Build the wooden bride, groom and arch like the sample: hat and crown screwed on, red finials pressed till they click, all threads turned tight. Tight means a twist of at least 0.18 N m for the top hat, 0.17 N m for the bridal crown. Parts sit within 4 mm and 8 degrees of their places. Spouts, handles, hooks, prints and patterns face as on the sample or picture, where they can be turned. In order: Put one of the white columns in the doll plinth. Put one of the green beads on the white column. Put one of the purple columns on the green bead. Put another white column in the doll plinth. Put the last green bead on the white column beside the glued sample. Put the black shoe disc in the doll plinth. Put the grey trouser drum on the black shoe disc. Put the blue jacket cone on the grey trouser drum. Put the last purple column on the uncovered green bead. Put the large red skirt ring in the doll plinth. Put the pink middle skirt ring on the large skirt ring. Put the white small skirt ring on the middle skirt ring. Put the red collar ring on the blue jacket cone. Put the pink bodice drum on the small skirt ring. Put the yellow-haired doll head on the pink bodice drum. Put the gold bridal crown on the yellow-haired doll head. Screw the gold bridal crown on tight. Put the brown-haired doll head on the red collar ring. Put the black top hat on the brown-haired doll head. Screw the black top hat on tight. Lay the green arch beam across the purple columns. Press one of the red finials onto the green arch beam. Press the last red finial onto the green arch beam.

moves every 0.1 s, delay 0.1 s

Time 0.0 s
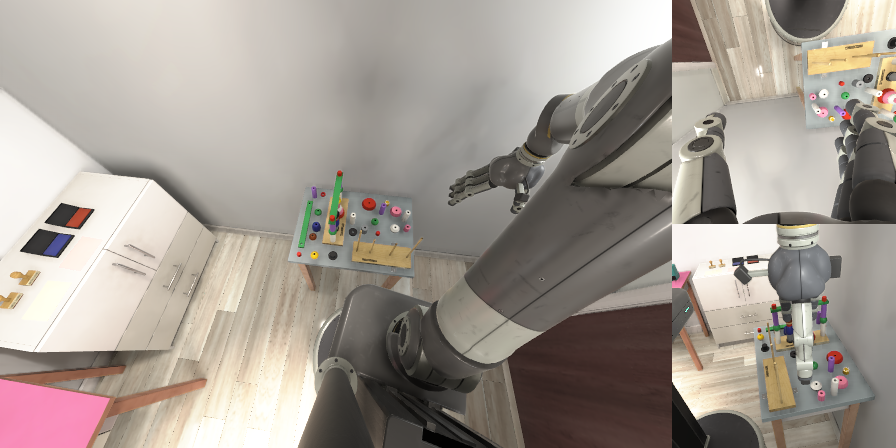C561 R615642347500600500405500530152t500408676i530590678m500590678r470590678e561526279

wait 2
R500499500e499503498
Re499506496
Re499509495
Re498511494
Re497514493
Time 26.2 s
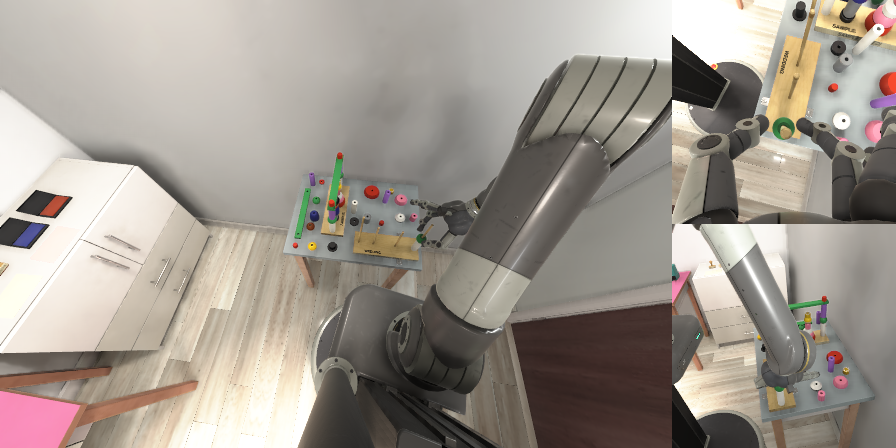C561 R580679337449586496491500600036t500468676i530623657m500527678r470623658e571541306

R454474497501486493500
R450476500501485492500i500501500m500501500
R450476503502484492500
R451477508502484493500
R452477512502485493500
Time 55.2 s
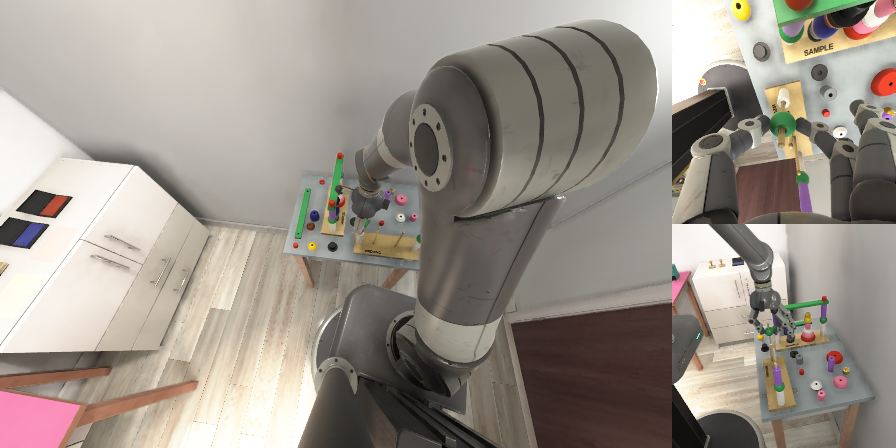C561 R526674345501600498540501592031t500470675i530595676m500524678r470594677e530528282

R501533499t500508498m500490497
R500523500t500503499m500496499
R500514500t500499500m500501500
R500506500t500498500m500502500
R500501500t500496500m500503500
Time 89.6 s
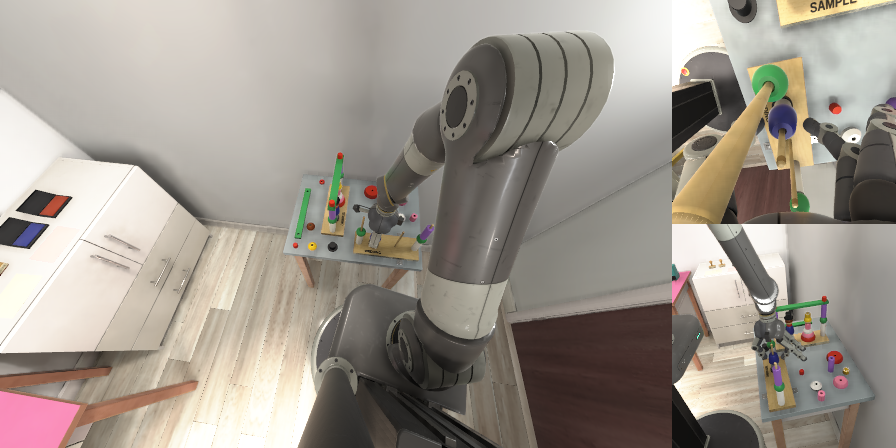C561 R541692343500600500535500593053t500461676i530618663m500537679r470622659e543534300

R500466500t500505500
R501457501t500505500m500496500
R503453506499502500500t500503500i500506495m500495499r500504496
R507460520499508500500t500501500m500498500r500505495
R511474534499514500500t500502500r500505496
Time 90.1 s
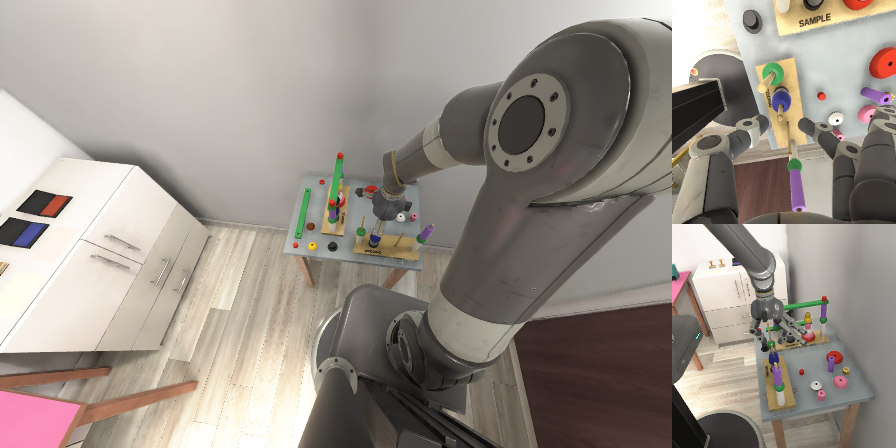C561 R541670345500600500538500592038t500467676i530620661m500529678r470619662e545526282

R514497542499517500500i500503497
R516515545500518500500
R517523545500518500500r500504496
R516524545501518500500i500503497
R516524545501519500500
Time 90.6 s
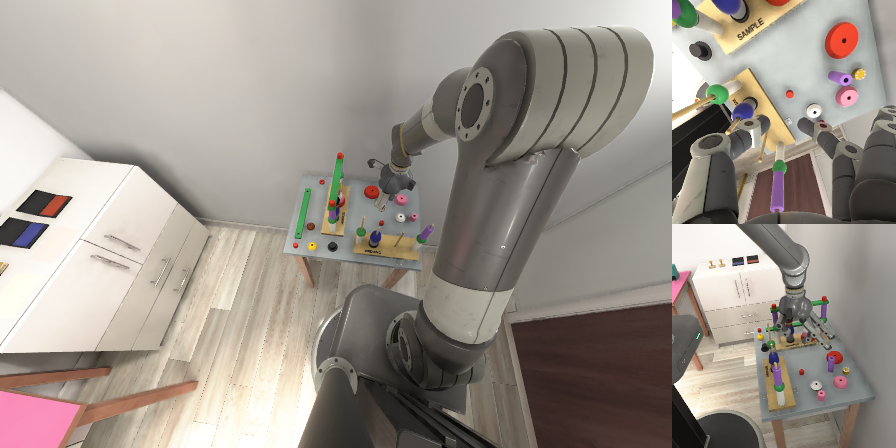C561 R549673368500600499566501575037t500469676i530621660m500529678r470623659e546532296

R515524545501519500500r500504496
R516525545501518500500r500503497
R515524543501517500500
R513523536502515499500
R509522525502511499500
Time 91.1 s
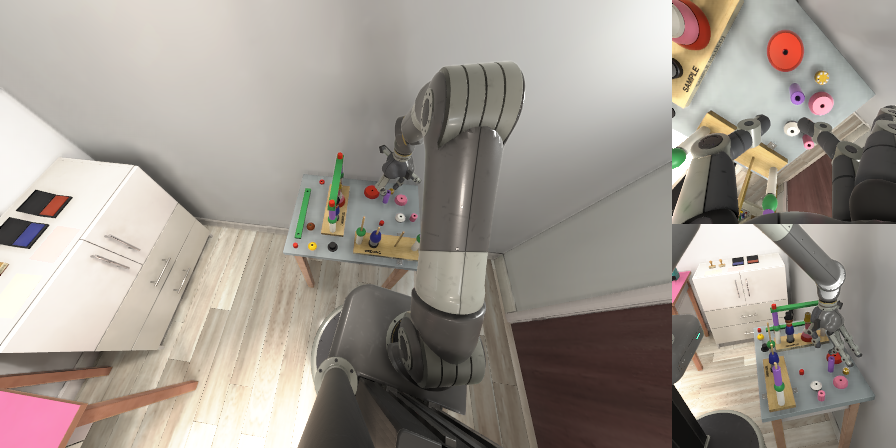C561 R558686392500600499588501548037t500469676i530622659m500529678r470621661e546549318

R504518513501506500500r500503497
R502512505501502500500
R501506502
Rr500503497
hold
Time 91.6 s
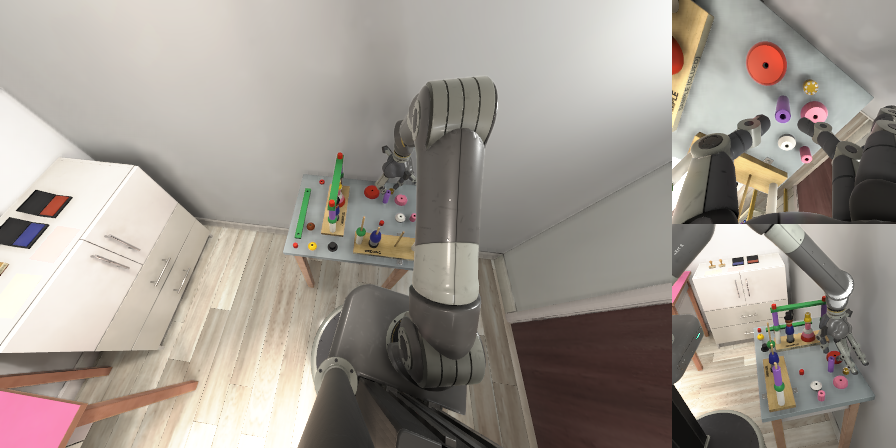C561 R560693398500600500591500541037t500469676i530622659m500529678r470619662e546557326

Rr500503497
Rr500503497
Rr500503497
Rr500503497
Rr500504496
R500501500
R499505500r500506495
R499510500
R499515500
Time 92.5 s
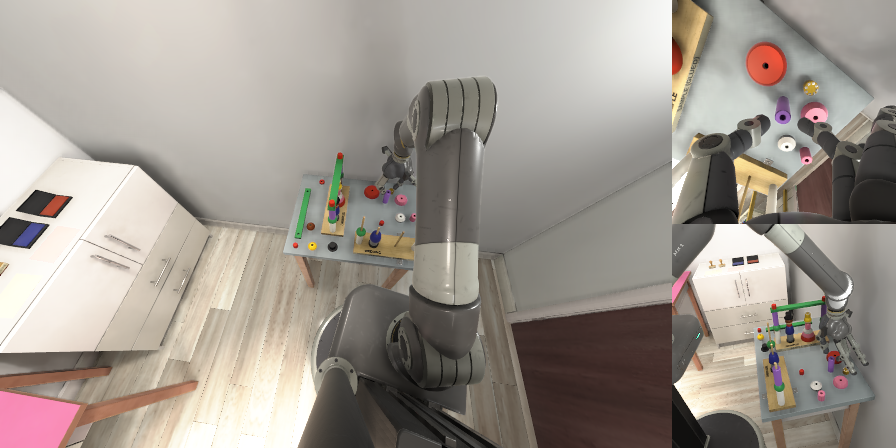C561 R559694398500600500591500541037t500469676i530622659m500529678r470616665e546558326

R500516500t500505500i500503497m500494500r500508493
R500513500
R500507500t500505500m500494500
R500503499t500505500i500503497m500494500
Rt500505500m500494500
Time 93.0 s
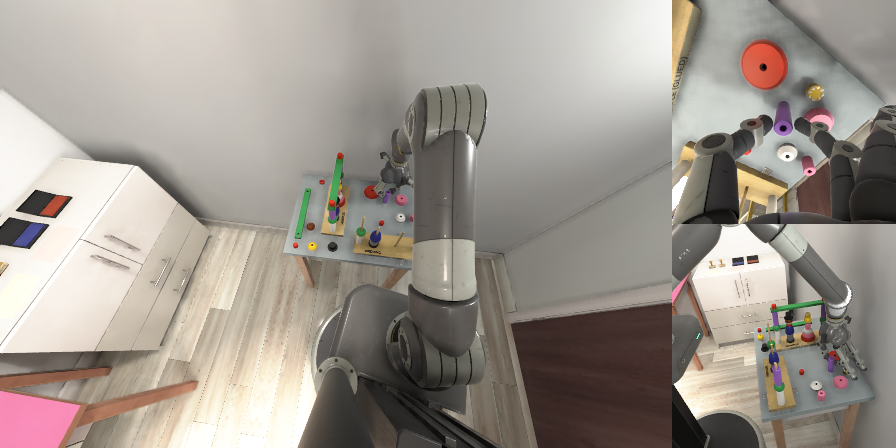C561 R559701398500600500591500541027t500473676i530621660m500524678r470622659e546562329

Rt500505500m500494500
Rt500502499m500495498r500502498
R500498500t500506497i500501499m500489495r500499501
R500494500t500510496i500497503m500482492r500495504
R499486499t500511496i500493505r500491507
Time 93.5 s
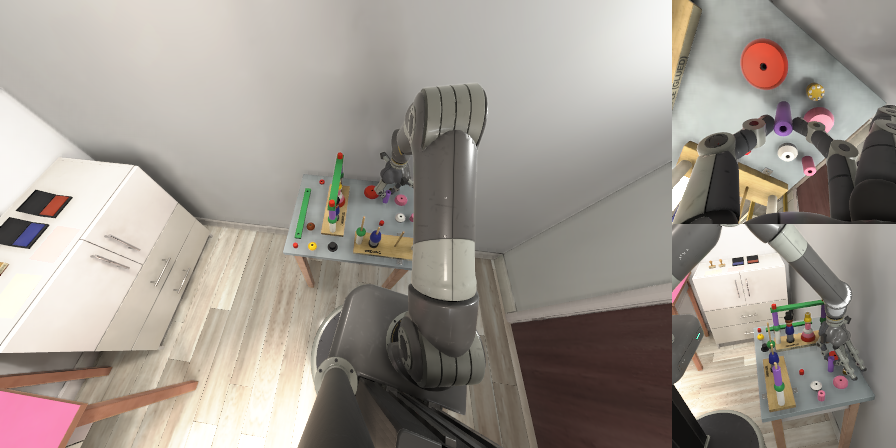C561 R559700397500600500591500541020t500476676i530620661m500520678r470622660e546561329

R497476496500502500500t500511496i500492506r500491507
R493468490500505500500i500492506r500492506
R488464480500509500500i500492505r500492505
R484463472500512500500i500493505r500493505
R481463470499513500500i500496503r500494504
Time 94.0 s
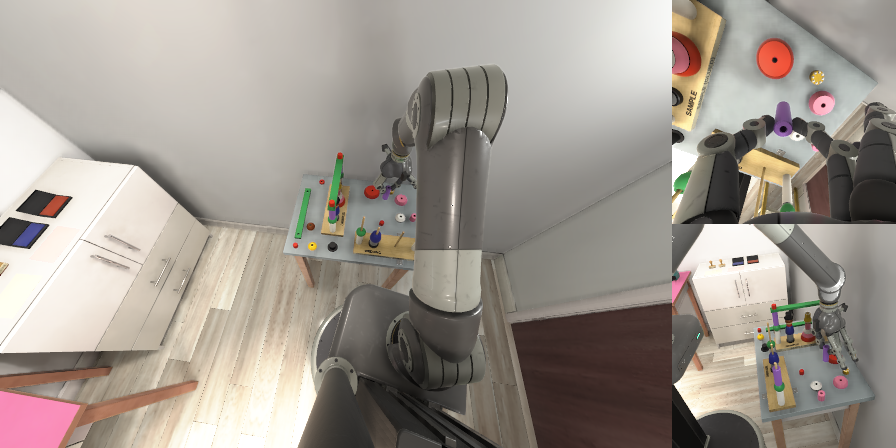C561 R555685391500600501595500532019t500476675i530608670m500519678r470609669e543551320

R481464470499514500500i500496502r500494504
R481464470499514500500i500500499r500498501
R481463469499513500500
R481463470499513500500r500500499
R481464470499514500500r500498501
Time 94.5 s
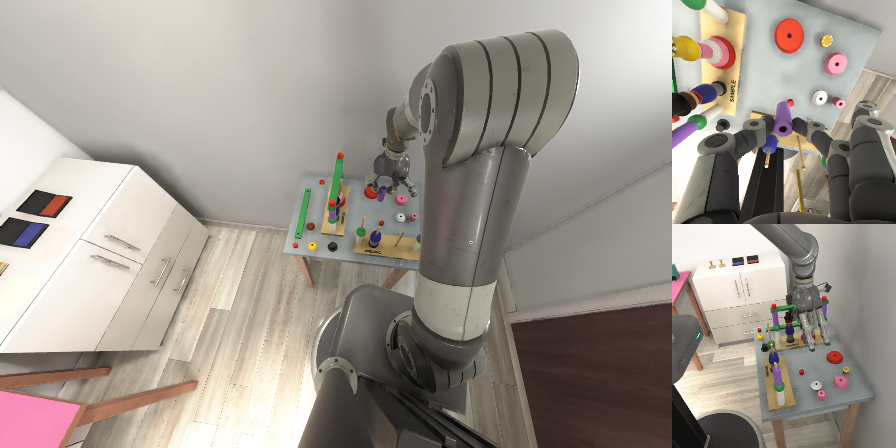C561 R545664374500600501600500506019t500476675i530601674m500519678r470604672e537535299

R482464470499513500500r500497502
R481464469499513500500r500495503
R481463470499514500500r500497501
R481465470498514500500
R481469469498514500500
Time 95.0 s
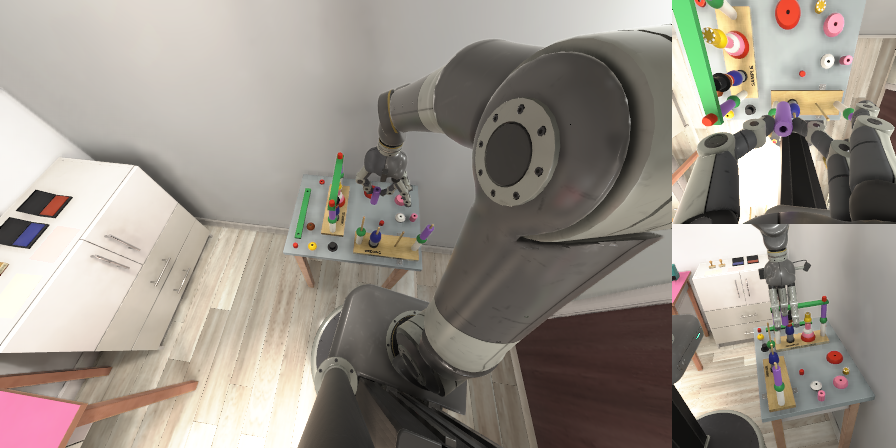C561 R534644357500600501598500480019t500476675i530601674m500519678r470599675e540524275

R481479470499513500500r500497501
R484499475499511500500r500495502
R489516482499508500500
R494518492499504500500
R498511498
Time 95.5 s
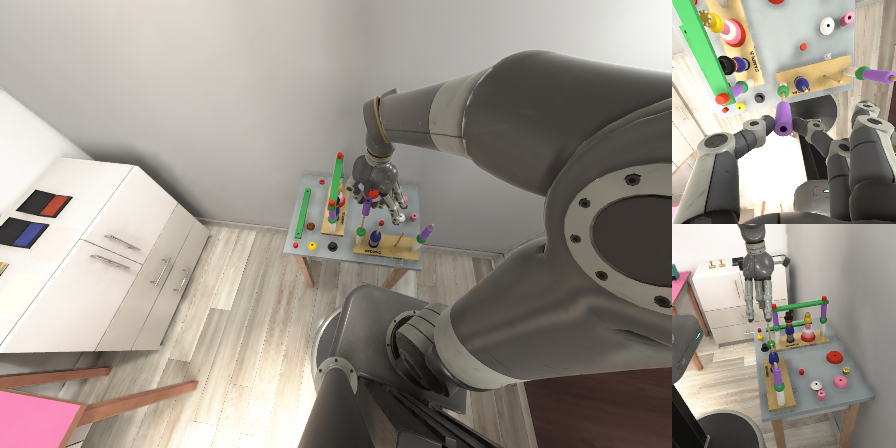C561 R526642344500600500592500460019t500476675i530601674m500519678r470595676e545521261

R500505500
hold
hold
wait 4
R501503500
R501506501
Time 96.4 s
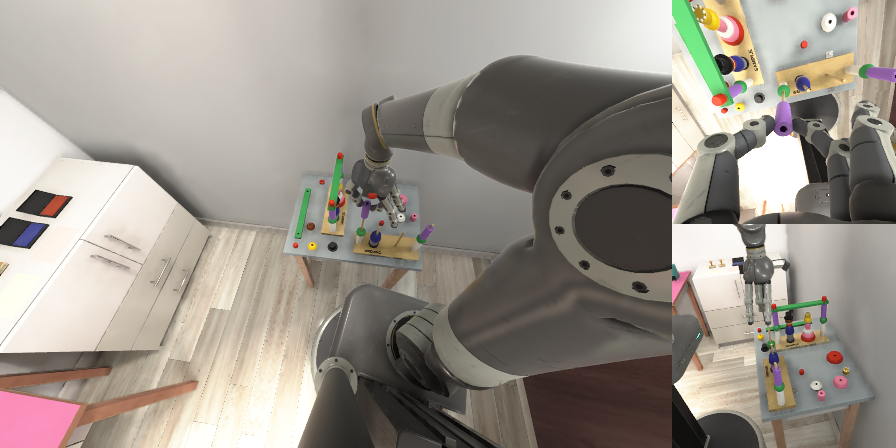C561 R526644344500600500592500460019t500476675i530601674m500519678r470595676e544521263

R500508501
R500509500
R500515500
R500522500
R500530500
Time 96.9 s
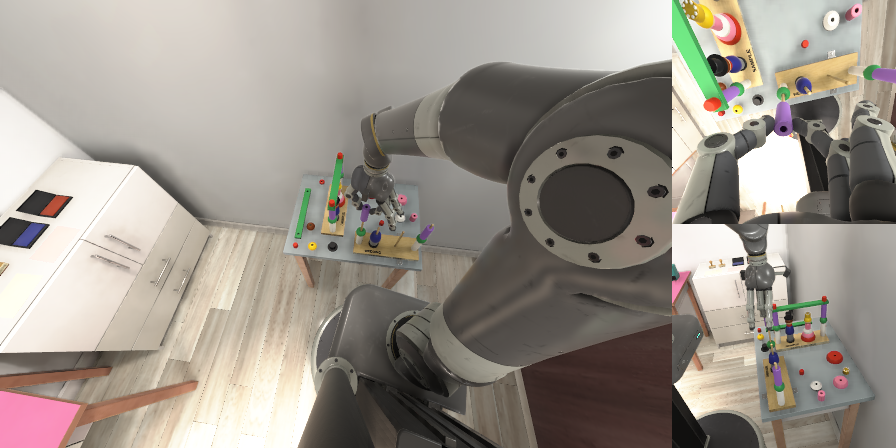C561 R526650344500600500592500460019t500476675i530601674m500519678r470595676e542522266

R500534500500500500500
R500532500
R500527500t500508498i500505497m500487496
R501519500t500503499i500502499m500496499
R501512500t500499500i500501500m500501500e492504507
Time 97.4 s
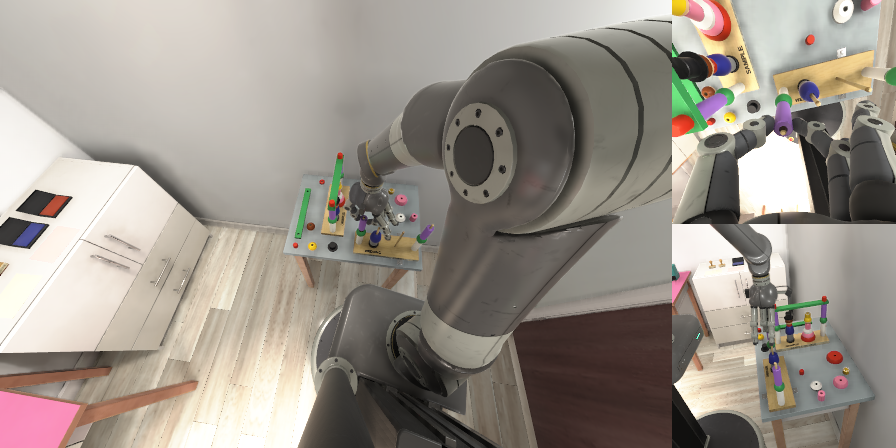C561 R526667344500600499592499460020t500476675i530602674m500520678r470595676e535525277

Rt500498500m500502500
R500501500t500497500m500503500
Rt500496500i500499501m500504500
Rt500494500i500511493m500506500r500514493
Rt500497500i500511492r500520489
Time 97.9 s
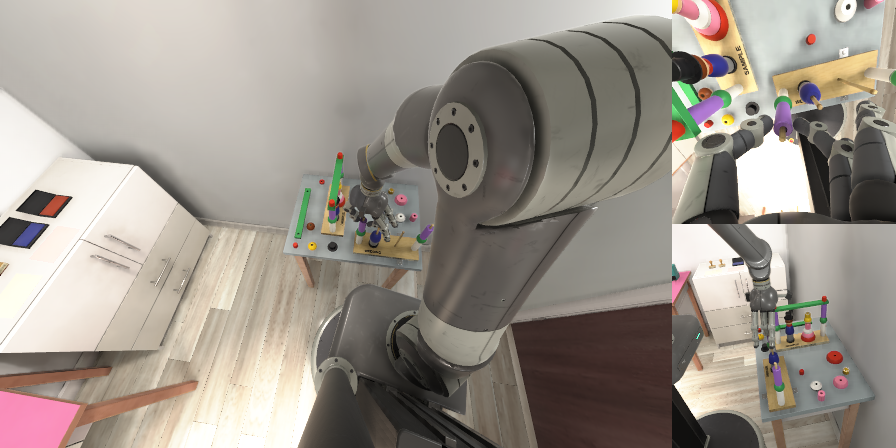C561 R526669344500600500592500460028t500472676i530603674m500524678r470595676e533526279

Ri500517488r500522486
R500499500i500511492r500516489
R500494500r500511491
R500488500i500505496r500507494
R501482501500501500500i500506495r500503497
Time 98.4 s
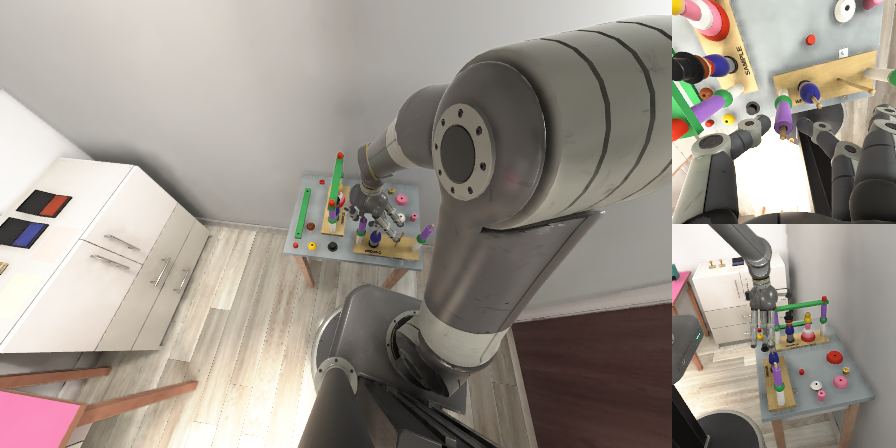C561 R526667344500600500592500460034t500470676i530618663m500528678r470622660e534526278

R501480502i500506495r500503497
R501484503499502500500i500505495r500503497
R501490503r500503497
R501495503i500503497r500503497
Rr500503497
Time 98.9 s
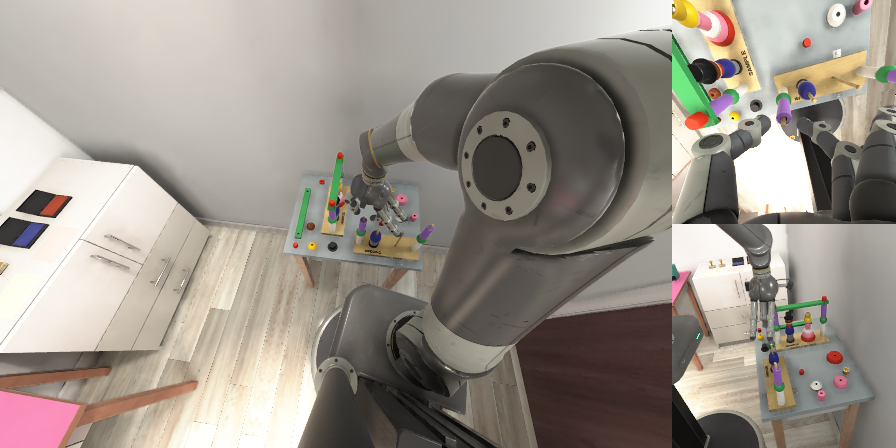C561 R526659346500600499591500458034t500470676i530621661m500528678r470619662e537524273

Rr500506494
hold
Rt500499500m500501500r500505496
Rt500491504m500509503r500505496
Rt500471507m500529505r500505496
Rt500451504m500544503r500504496
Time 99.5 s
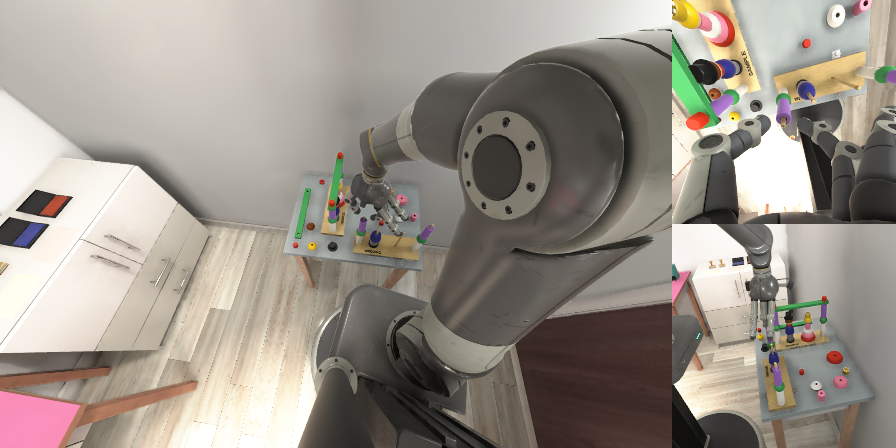C561 R526659346500600499591500458037t500469676i530622659m500529679r470620661e537524273

Rt500446497m500553497
Rt500461494r500503497
Rr500505496
Rt500489496
Rt500495498r500503497
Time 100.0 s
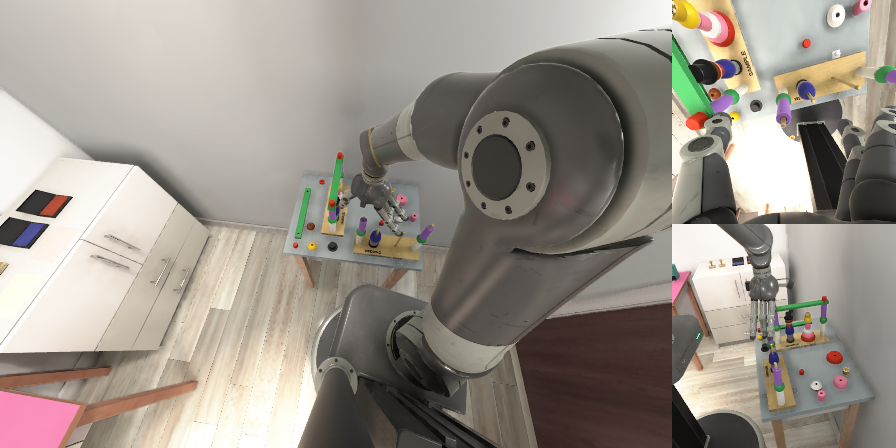C561 R526659346500600499591500458152t500412678i530622659m500588679r470622660e537524273

R500498500t500501499i500502498m500497500
R500492500t500504500m500496500
R501484502500502500500
R504475511500506499500t500504499m500497499
R507472521500510499500t500501501m500498501r500499501
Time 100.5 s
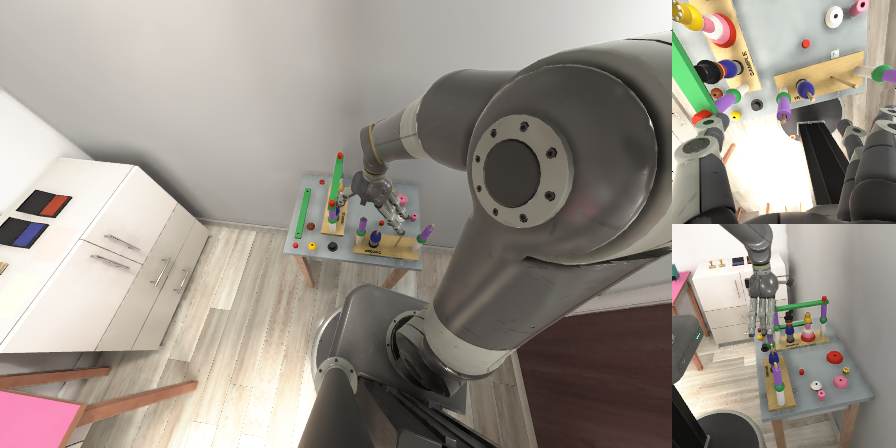C561 R527655346500600499590500457150t500412676i530621660m500586679r470625657e538523271

R510490529499514499500t500505502i500500499m500491503r500495504
R512513534499517499500t500501500i500503497m500498500r500500501
R512529536499517499500t500506501i500502498m500491502r500497503
R512536535499516499500t500509502i500499500m500486502r500493505
R512539534500517499500t500500499i500505495m500501499r500501499
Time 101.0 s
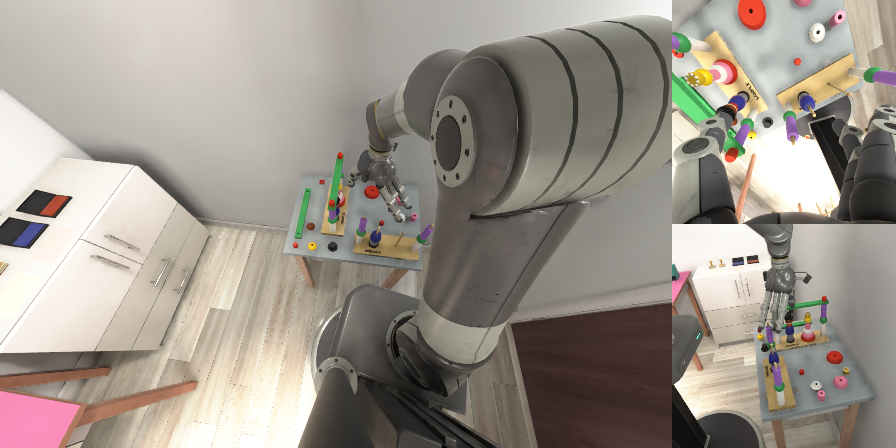C561 R532655362502600497575497434139t500416677i530619662m500579680r470623658e533528283

R512540534500517498500t500496498i500508493m500508497r500503497
R512540534500516498500
R511540534500516499500
R512540534500517500500i500502498
R512539534500517500500r500501499
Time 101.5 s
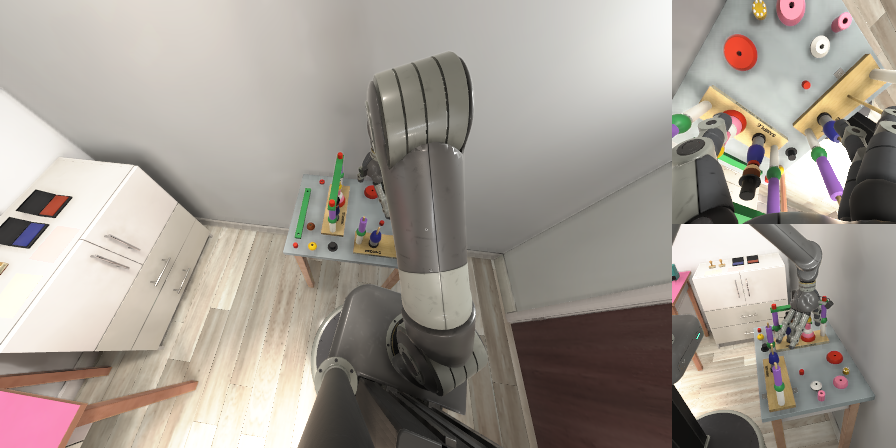C561 R538677381503600494550493414143t500415676i530625657m500582678r470624658e524545310

R512539534500516499500
R512538533501516499500
R510535528501514500500
R508529522500510500500
R505521513501506500500
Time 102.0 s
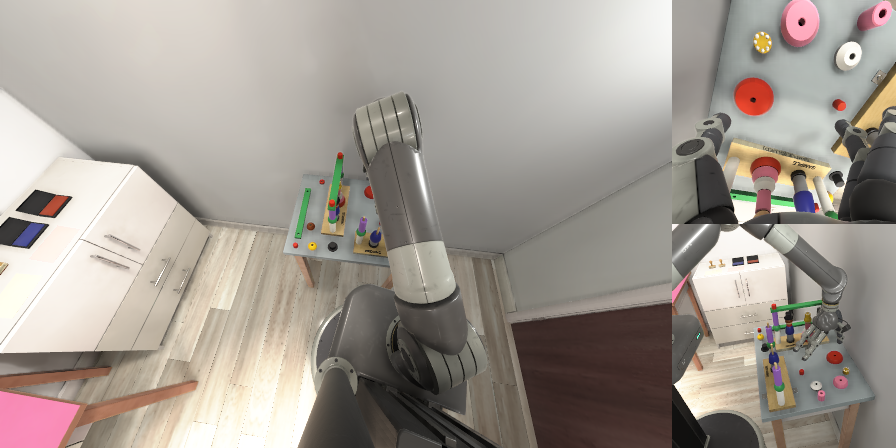C561 R544698398502600491522491403145t500414676i530624657m500583678r470624657e524568329

R502514505501503500500
R500506501
hold
hold
R500500500
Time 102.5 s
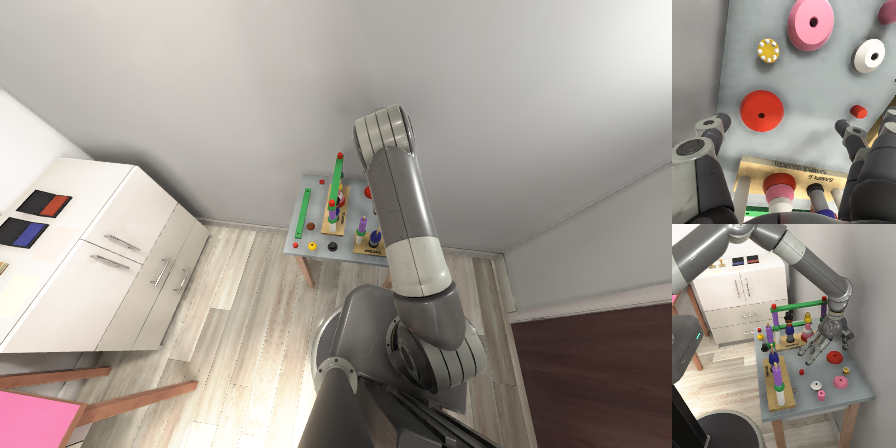C561 R546705402501600491516491402145t500414676i530624657m500583678r470625657e524575333

hold
hold
R500506499499500500500
R500511498
R500513499499500500500
R500512500
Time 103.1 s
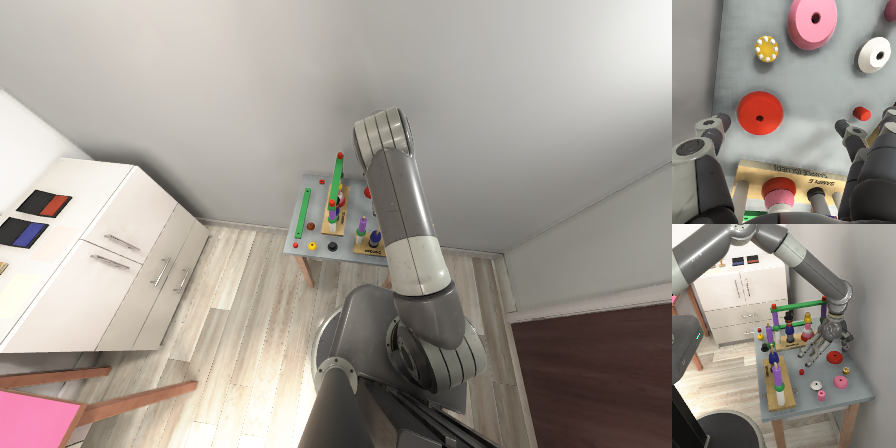C561 R546708401501599490516490402145t500414676i530624657m500583678r470625657e524576334

R500509500
R500505500
R500504500
R500505500
R500506500
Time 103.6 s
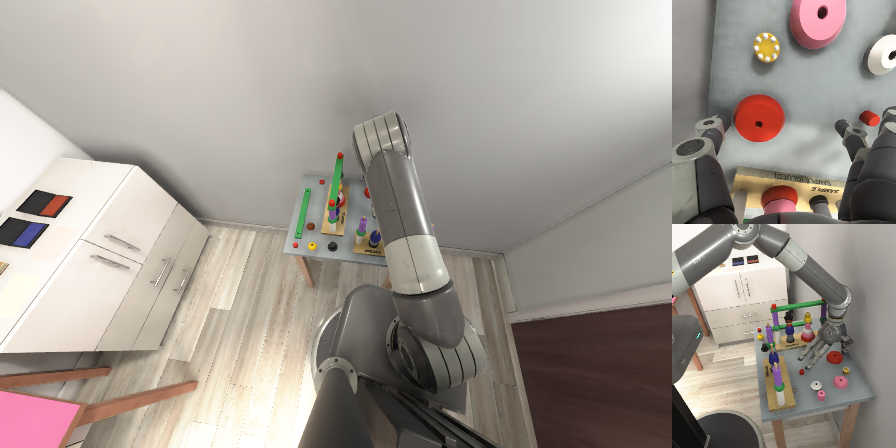C561 R546712402502600490516490402144t500415676i530624657m500583678r470625657e524579336

R500508499
R500509499498500499500
R500509499t500504500m500495500
Rt500505500
Rt500505500m500495500
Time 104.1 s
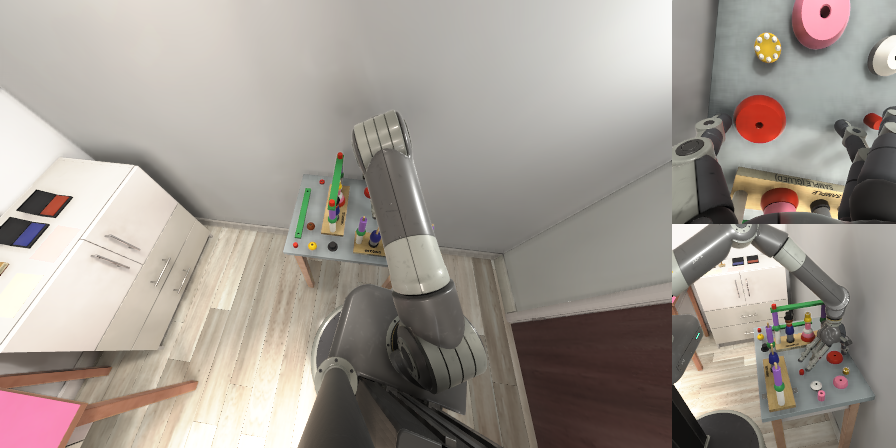C561 R546712403502600494516494402141t500416675i530624657m500580678r470625657e524579336

Rt500505501m500495500
Rt500505501m500495500
Rt500506501m500495500
Rt500506501m500495500
R500507497496500500500t500507501m500495500
Rm500495500
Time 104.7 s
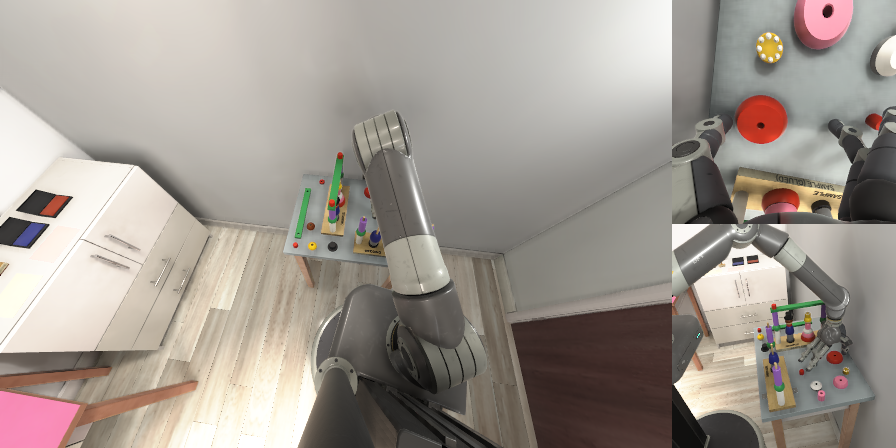C561 R546713403501600494516494402131t500417674i530624657m500572678r470625657e524579335

R500507497t500508501m500495500
Rt500508502m500495500
Rt500509502m500494500
Rt500510502m500494500
R500507497496500499500m500494500
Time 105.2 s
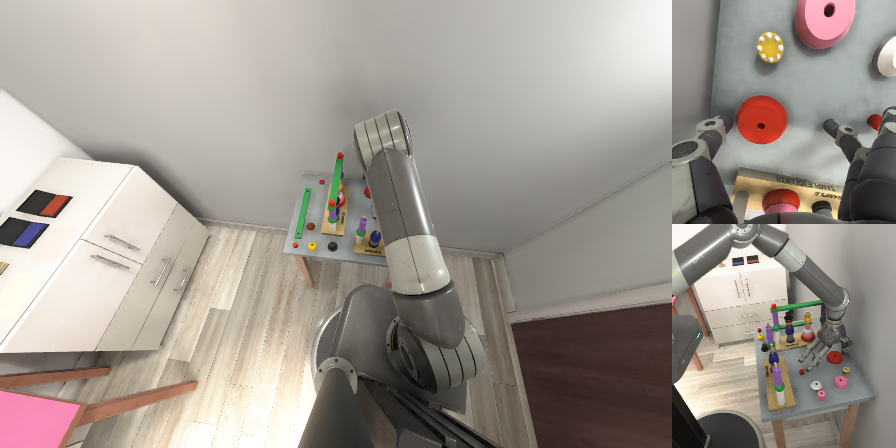C561 R545713403501600494516494401123t500418674i530624657m500565678r470625657e525578335

Rt500510502m500494500
Rt500510502m500494500
Rt500511502m500494500
Rt500512501m500494500
Rm500495500
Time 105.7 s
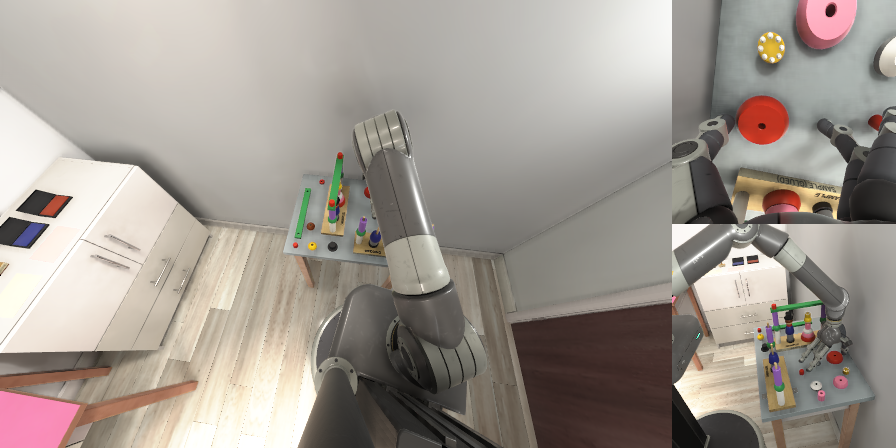C561 R545713403501600495516495401112t500420674i530624657m500556678r470625657e524578335

Rt500513502m500495500
R501506495496500500500t500513502m500495500
Rt500514502m500495500
Rt500514502m500495498
R500506496496500499500t500514502m500495496
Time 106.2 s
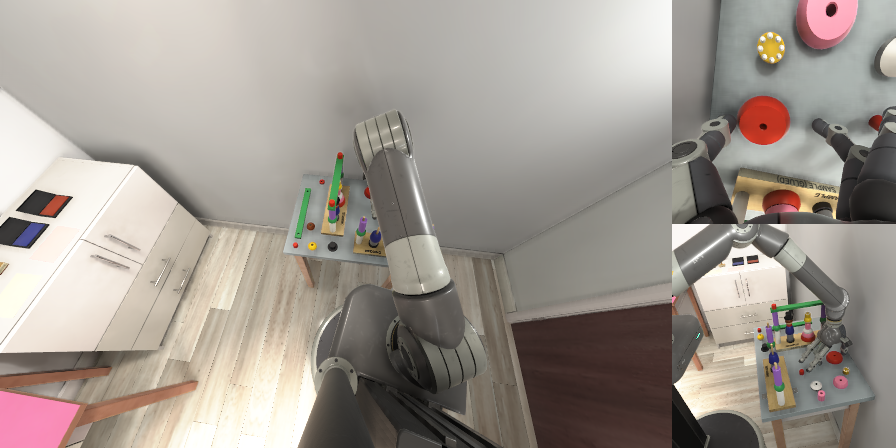C561 R546713403501600495516495401102t500423674i530624657m500549678r470625657e525578335

Rt500514502m500494493
Rt500514502m500495493
Rt500515502m500496493
Rt500515502m500496493
R501507495t500515502m500496493
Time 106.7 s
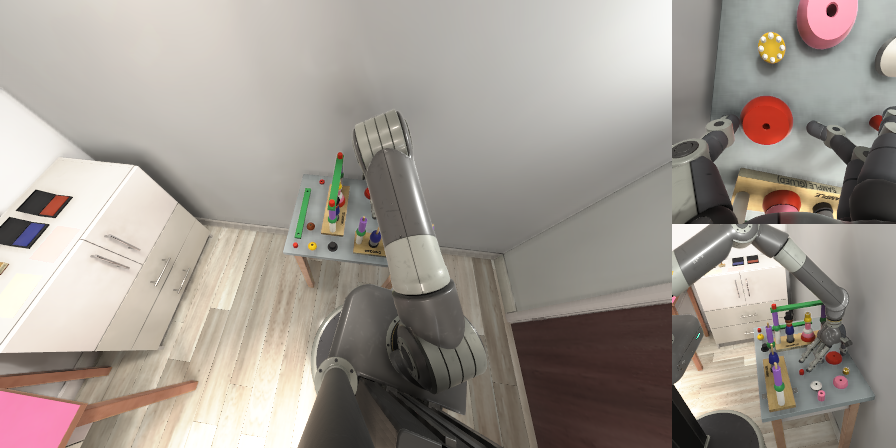C561 R545713403501600496516495401089t500427674i530624657m500540669r470625657e524578335

R501507495497500500500t500514501m500496493
Rt500514501m500496495
R501508494497500500500m500496497
R500509495499500500500t500512501m500496499
R500509494499500500500m500495500
